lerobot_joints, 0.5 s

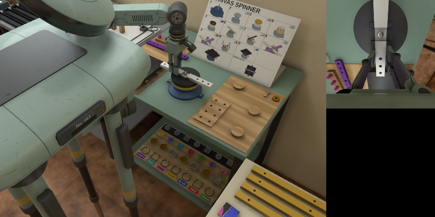R joints -69 109 72 123 65 94 32, 595 15 91, 0 0 -100, -100 0 0, 25. Torso joints 618. Base. Camera -212 -548 836, 55 44 -71, 61 -79 -1
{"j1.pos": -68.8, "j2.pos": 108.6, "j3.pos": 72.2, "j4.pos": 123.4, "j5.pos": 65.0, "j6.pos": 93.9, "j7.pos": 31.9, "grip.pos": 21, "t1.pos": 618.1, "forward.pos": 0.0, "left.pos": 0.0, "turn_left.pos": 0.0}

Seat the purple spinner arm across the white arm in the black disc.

{"j1.pos": -68.8, "j2.pos": 108.6, "j3.pos": 72.2, "j4.pos": 123.4, "j5.pos": 65.0, "j6.pos": 93.9, "j7.pos": 31.9, "grip.pos": 34, "t1.pos": 618.1, "forward.pos": -0.1, "left.pos": 0.1, "turn_left.pos": 0.0}
